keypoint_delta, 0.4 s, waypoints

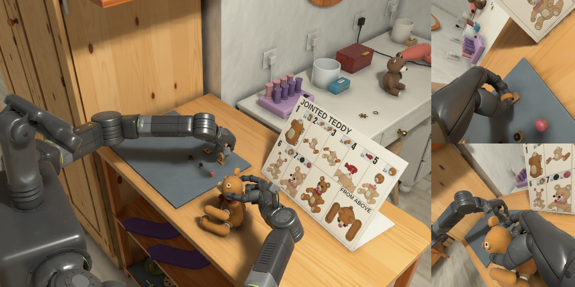R 51 882 945, -86 28 44, 46 1 89, 37, tips 19 12 124, 19 84 126, 6 45 63, -10 43 56, -22 41 51. L 13 982 1227, -18 96 23, -78 0 -63, 6, tips 16 -36 124, 24 -57 125, 10 -57 125, -10 -40 63, -21 -39 56. Base. Camera 1028, 0 61 80, 100 1 0

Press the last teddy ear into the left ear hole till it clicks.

R500499500506500513493500487t505547484i501453485m500499501r500500500l500500500 L494429438514491547509489532t502478491i497511496m495513494r500500496l500499497 B500500500
